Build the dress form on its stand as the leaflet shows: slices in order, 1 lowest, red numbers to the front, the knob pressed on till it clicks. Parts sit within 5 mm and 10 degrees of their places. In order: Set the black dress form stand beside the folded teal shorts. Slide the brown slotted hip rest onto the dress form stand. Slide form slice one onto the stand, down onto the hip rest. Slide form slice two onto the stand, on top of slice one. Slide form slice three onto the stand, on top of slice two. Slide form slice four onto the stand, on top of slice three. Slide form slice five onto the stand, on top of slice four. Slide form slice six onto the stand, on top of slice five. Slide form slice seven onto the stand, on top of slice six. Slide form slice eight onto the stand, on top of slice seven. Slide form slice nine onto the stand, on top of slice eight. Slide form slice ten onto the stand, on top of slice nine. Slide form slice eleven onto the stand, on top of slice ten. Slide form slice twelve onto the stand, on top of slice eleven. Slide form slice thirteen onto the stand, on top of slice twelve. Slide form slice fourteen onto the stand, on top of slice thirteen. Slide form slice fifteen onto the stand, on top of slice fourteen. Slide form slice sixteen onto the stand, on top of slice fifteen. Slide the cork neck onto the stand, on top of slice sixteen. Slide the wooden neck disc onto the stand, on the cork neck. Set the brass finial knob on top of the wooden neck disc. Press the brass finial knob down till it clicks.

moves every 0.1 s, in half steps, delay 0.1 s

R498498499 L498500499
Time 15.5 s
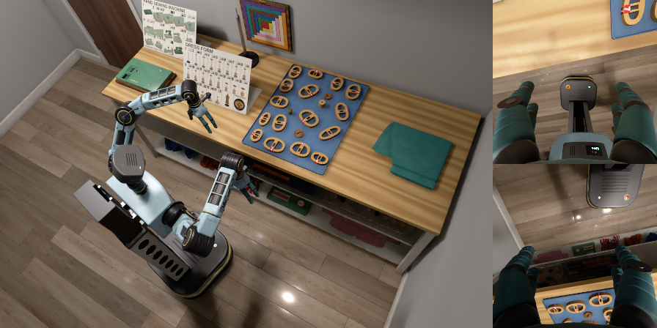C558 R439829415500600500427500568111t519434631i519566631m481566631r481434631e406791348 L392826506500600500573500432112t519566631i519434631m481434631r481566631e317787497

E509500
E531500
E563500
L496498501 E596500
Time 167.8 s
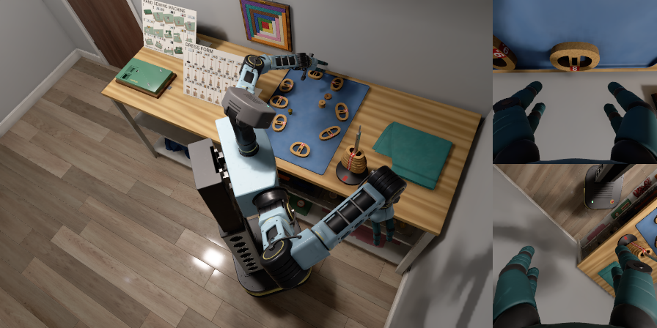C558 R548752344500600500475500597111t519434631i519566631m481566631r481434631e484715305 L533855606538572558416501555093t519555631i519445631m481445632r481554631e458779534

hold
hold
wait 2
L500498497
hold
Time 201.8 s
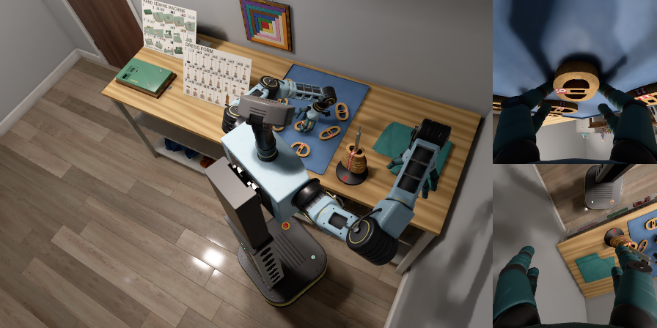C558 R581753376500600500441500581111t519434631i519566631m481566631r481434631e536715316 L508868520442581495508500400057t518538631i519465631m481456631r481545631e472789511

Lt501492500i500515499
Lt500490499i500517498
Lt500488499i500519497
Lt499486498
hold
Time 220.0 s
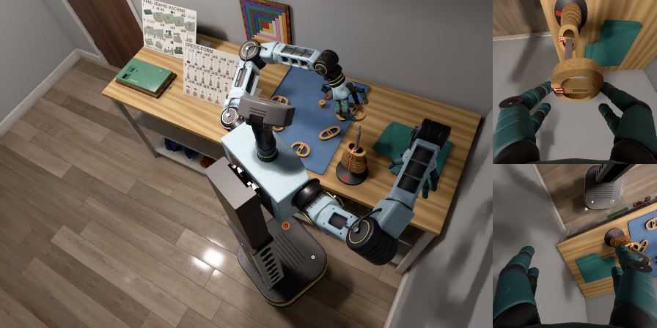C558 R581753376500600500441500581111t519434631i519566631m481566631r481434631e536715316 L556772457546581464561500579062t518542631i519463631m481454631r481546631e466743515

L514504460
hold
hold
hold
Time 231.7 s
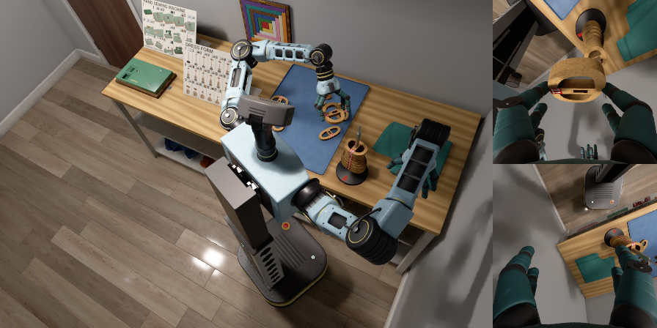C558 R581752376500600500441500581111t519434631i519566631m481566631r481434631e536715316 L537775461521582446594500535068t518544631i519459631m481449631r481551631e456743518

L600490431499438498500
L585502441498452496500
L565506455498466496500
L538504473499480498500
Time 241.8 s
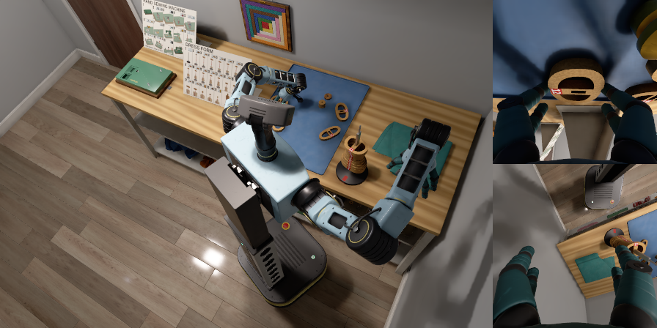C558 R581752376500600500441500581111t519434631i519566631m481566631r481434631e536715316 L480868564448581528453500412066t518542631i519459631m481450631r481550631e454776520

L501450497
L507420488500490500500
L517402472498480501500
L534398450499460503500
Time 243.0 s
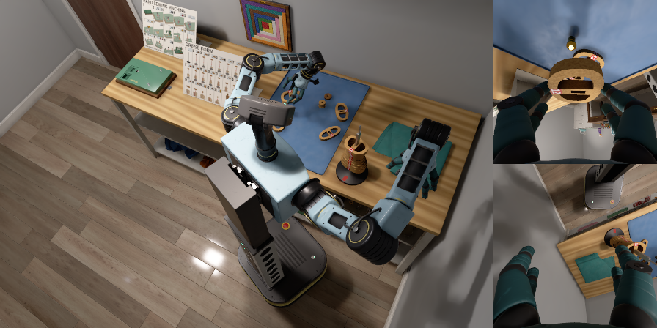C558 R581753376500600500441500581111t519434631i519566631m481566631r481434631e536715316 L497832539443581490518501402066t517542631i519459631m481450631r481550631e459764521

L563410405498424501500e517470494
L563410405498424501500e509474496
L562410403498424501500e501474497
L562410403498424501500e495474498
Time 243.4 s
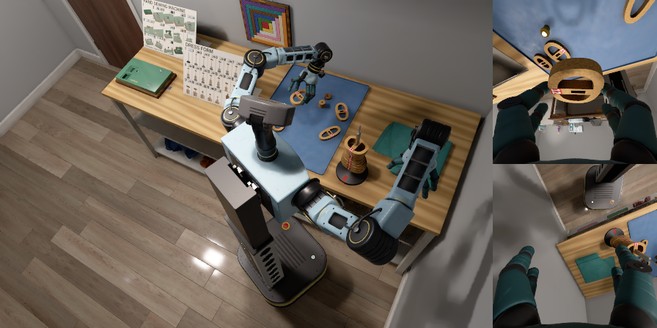C558 R581753376500600500441500581111t519434631i519566631m481566631r481434631e536715316 L508818523451581468556501417066t517542631i519459631m481450631r481550631e462758520

L562410403498424501500e490468498
L562410403497424499500
L562410403497424499500
L560410404497424499500
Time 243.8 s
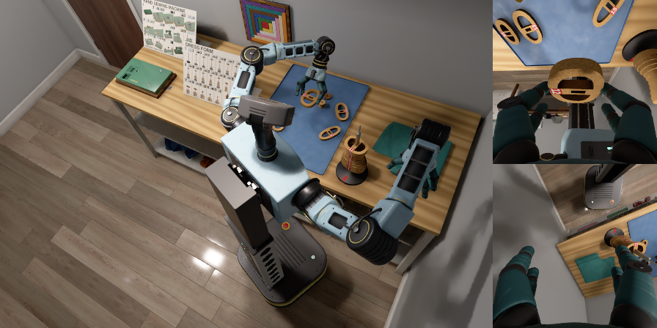C558 R581753376500600500441500581111t519434631i519566631m481566631r481434631e536715316 L518804508468582451585501447066t517542631i519459631m481450631r481550631e461753519

L559410402496424500500
L559410402496424500500
L561410401497424499500
L561410401497424499500
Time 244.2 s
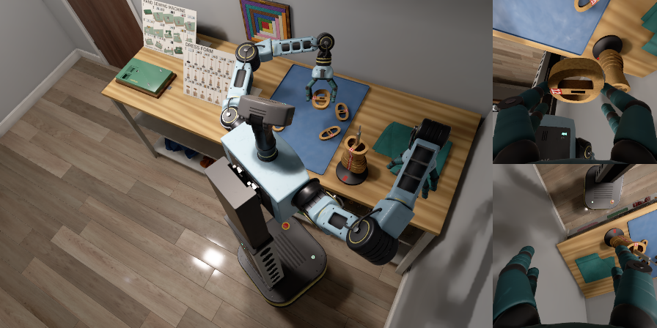C558 R581753376500600500441500581111t519434631i519566631m481566631r481434631e536715316 L529790493491581443599501485066t517542631i519459631m481450631r481550631e457748519

L560412399497424499500
L563420396497424499500
L565432392497426499500
L566452390497432499500
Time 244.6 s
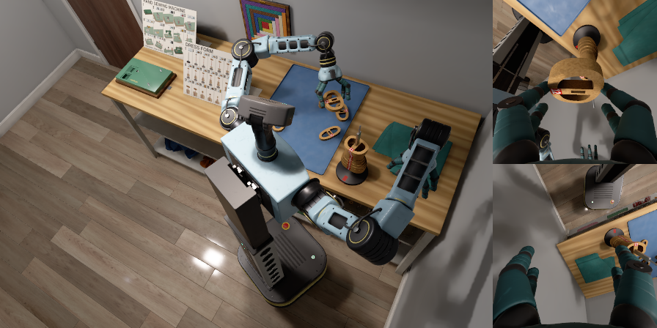C558 R581753376500600500441500581111t519434631i519566631m481566631r481434631e536715316 L539777477515582444597501526066t517542631i519459631m481450631r481550631e456742518

L568472389496438497500
L567488391496444497500e544444458
L565500397496450497500
L554504414499460498500
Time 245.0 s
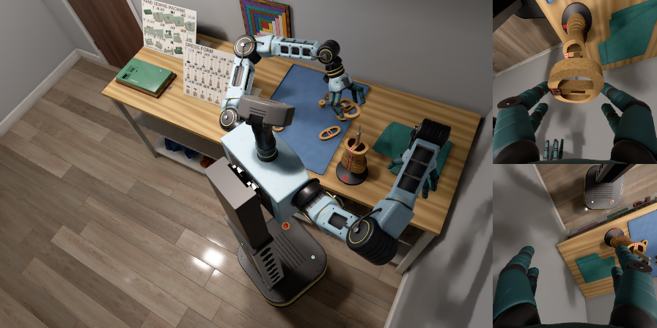C558 R581753376500600500441500581111t519434631i519566631m481566631r481434631e536715316 L551771461533582453581501558066t517542631i519459631m481450631r481550631e461733513

L539504434499470498500
L523502460
hold
hold
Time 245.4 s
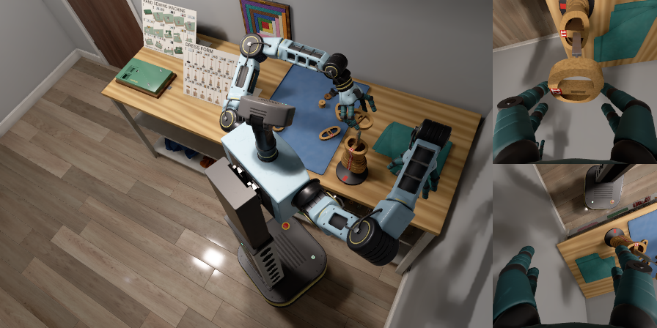C558 R581753376500600500441500581111t519434631i519566631m481566631r481434631e536715316 L559772449542581459569501572066t517542631i519459631m481450631r481550631e467726506

hold
hold
L497500499
L497508499
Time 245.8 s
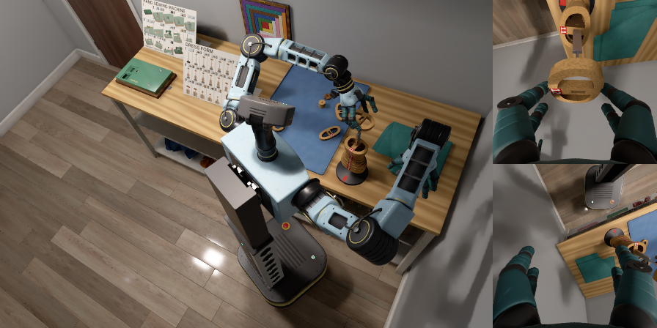C558 R581753376500600500441500581111t519434631i519566631m481566631r481434631e536715316 L560772448542581460568501573066t517542631i519459631m481450631r481550631e468726506

L497524499500498500500
L497542499
L497556499
L497564499
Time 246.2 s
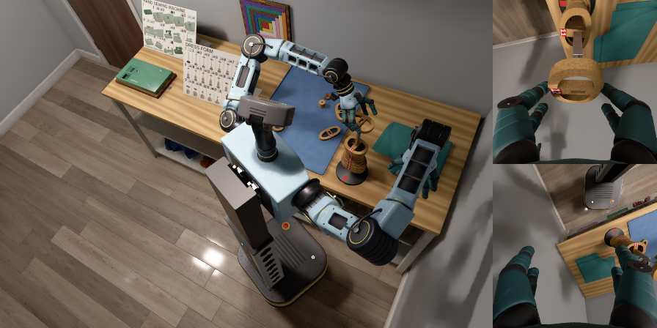C558 R581753376500600500441500581111t519434631i519566631m481566631r481434631e536715316 L560776448543581460568501573066t517542631i519459631m481450631r481550631e468727506

L496568500
L496564500
L496556500
L496546500
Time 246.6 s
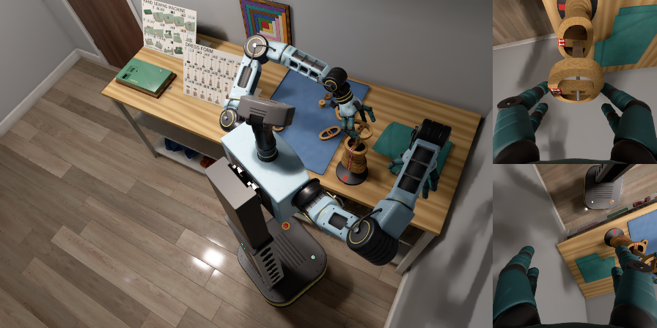C558 R581753376500600500441500581111t519434631i519566631m481566631r481434631e536715316 L560787448543581460568501574066t517542631i519459631m481450631r481550631e470729507

L496540500
L496540500
L498546501
L498560501
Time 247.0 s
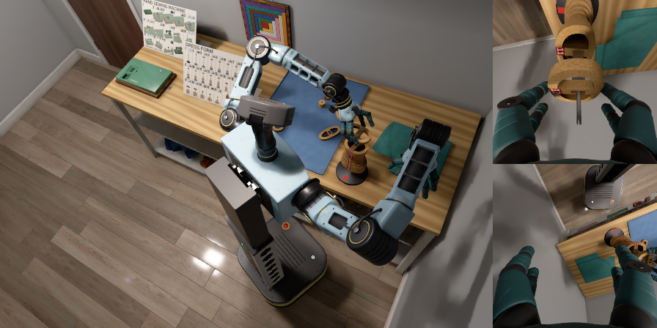C558 R581753376500600500441500581111t519434631i519566631m481566631r481434631e536715316 L560794448543581460568501574066t517542631i519459631m481450631r481550631e471731507

L498576501
L497578499
L497568499e521516497
L497548499e516512497
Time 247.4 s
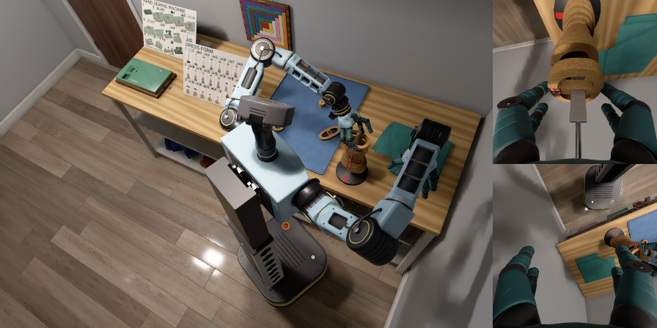C558 R581753376500600500441500581111t519434631i519566631m481566631r481434631e536715316 L560805448543581460568501574066t517542631i519459631m481450631r481550631e474735508

Le510506497
hold
hold
hold
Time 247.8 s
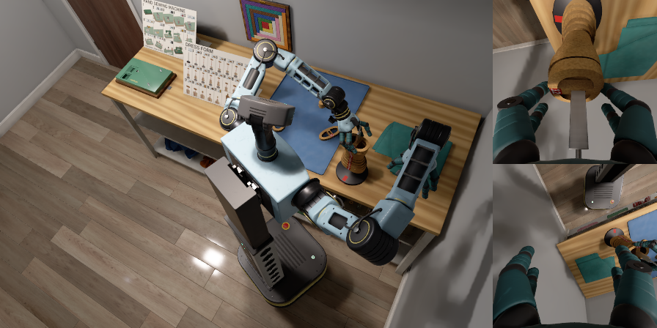C558 R581753376500600500441500581111t519434631i519566631m481566631r481434631e536715316 L560810448543581460568501574066t517542631i519459631m481450631r481550631e476736507

hold
Lt501500500i500503500
L496498500i500501500
L496496502t500501500i500499500m500499500r500501500
L493494504t499502500i500497500m500496500r500504500
L481490516t499503500i500497500m500497500r500503500
L464484531m500501500r500499500
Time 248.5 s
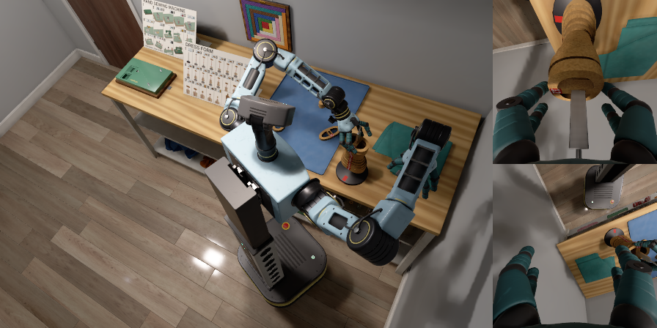C558 R581753376500600500441500581111t519434631i519566631m481566631r481434631e536715316 L560810448543581460568501574071t518544631i519457631m481449631r481551631e476736508

L441476553498498501500t500504500i500495500m500504500r500496500
L423472571498496501500t501503500
L418478591500488500500m500502500r500498500
L425494606500478500500t501501500
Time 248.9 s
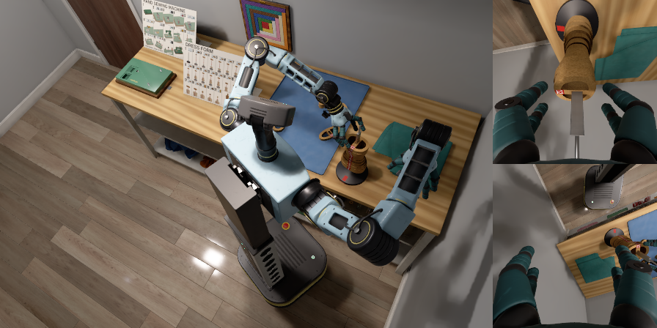C558 R581753376500600500441500581111t519434631i519566631m481566631r481434631e536715316 L552806455543581460567501574079t518548631i519453631m481450631r481550631e465736512

L444520614500462500500e397528530
L465544615498448501500e420548528
L481560616501438502500e439560525
L492570615501434502500e451568524
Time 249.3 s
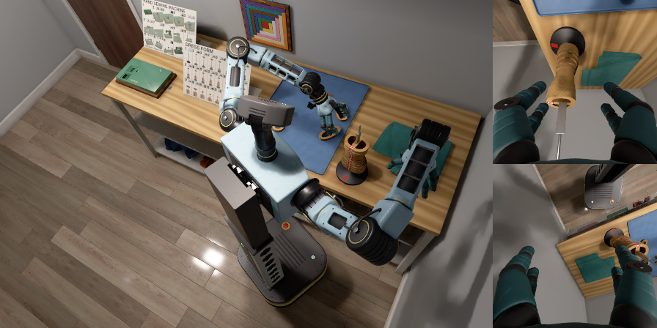C558 R581752376500600500441500581111t519434631i519566631m481566631r481434631e536715316 L543808473550581468553501585081t518549631i519451631m481451631r481549631e448740518

L496574615501432502500e465574519
L497574617502430499500e478566513
L498574619503428501500e489550510
L499574616502428499500e495548507
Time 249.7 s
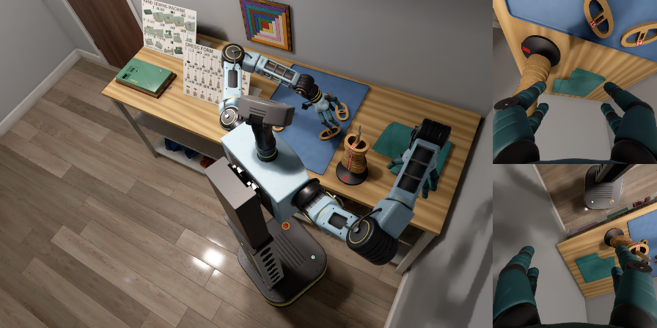C558 R581753376500600500441500581111t519434631i519566631m481566631r481434631e536715316 L542819491557581487520502598081t518549631i519451631m481451631r481549631e442751521

L499576616502430499500e507550505
L499576616502430499500
L502574617502430499500
Re499498503 L499574616503428501500e530554501
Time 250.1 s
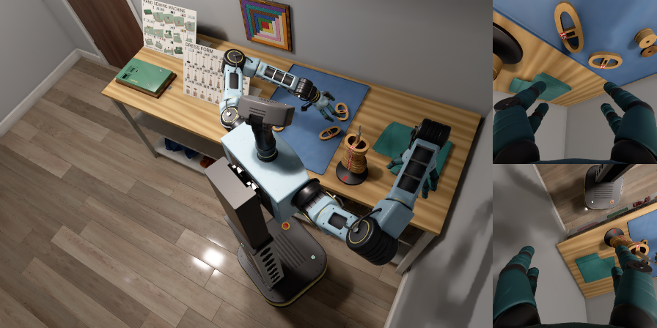C558 R581752376500600500441500581111t519434631i519566631m481566631r481434631e536715316 L542831510558581510482501598081t518549631i519451631m481451631r481549631e441758522

L501574615503428501500e539552499
L500574614502430499500e538554497
L498574606502438499500e541560493
L497572595502446499500e540554491
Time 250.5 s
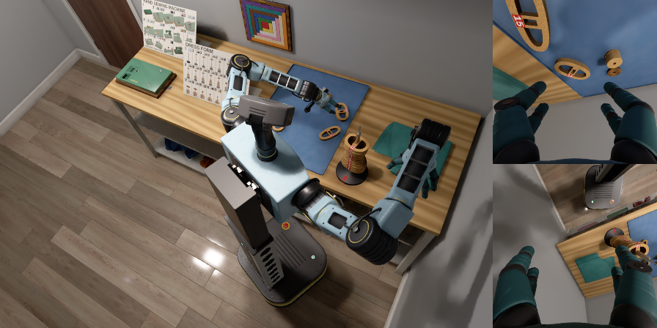C558 R581753376500600500441500581111t519434631i519566631m481566631r481434631e536715316 L542843530549582531446501584081t518549631i519451631m481451631r481549631e446766522

L493564572502460499500e531548491
L493550550502474499500e522546491
L495532527502486499500
L495516513
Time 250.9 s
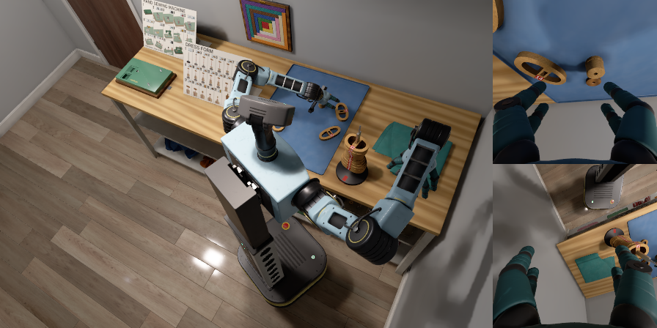C558 R581753376500600500441500581111t519434631i519566631m481566631r481434631e536715316 L542854543540581542427500569081t518549631i519451631m481451631r481549631e451774521

hold
hold
hold
B500500501
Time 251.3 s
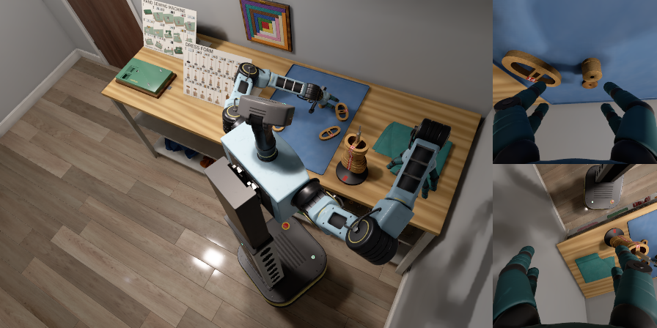C558 R581753376500600500441500581111t519434631i519566631m481566631r481434631e536715316 L541856545539581543425500567081t518549631i519451631m481451631r481549631e452776521

B496496509
B491490523
B484482539
B479476553
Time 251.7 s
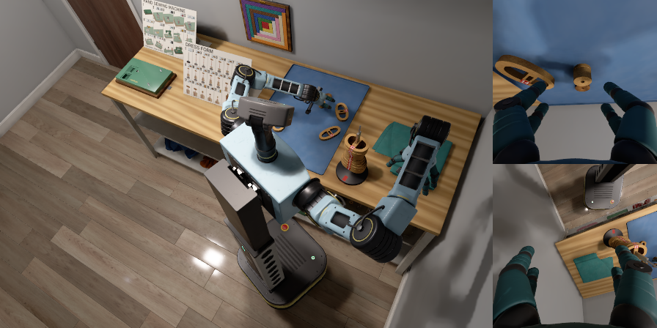C558 R581752379500600500437500578111t519434631i519566631m481566631r481434631e538715316 L534857545537581545422500563081t518549631i519451631m481451631r481549631e447776518

B476471563
B474469568
B474468568
B476470564
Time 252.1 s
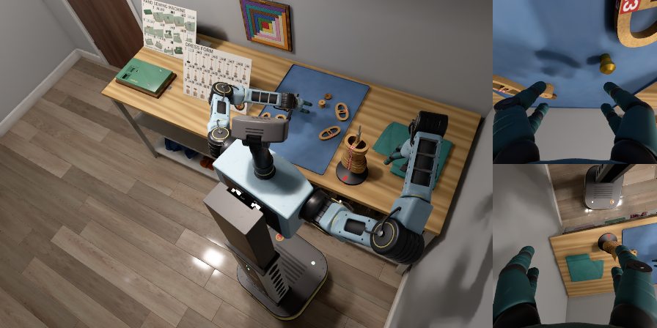C558 R582752384500600500424500564111t519434631i519566631m481566631r481434631e551715315 L504856538528581552412500547081t518549631i519451631m481451631r481549631e425776498

B479474556
B483480544
B489487529
B495495513
